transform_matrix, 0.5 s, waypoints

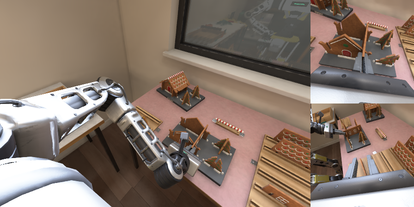R 426 -296 183, 28 77 -57, 94 -34 0, 28. L 411 50 75, 82 -14 -56, -17 -99 0, 5. Base. Camera 112 43 564, 63 38 -68, 51 -86 0
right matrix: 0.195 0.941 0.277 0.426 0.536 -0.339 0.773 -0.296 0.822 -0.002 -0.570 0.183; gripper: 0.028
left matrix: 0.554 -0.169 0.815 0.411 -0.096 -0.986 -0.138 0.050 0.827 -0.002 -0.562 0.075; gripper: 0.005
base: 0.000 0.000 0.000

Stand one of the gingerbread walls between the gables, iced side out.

right matrix: 0.194 0.941 0.277 0.426 0.536 -0.338 0.773 -0.296 0.822 -0.001 -0.570 0.184
left matrix: 0.554 -0.168 0.816 0.412 -0.096 -0.986 -0.138 0.049 0.827 -0.002 -0.562 0.060; gripper: 0.028
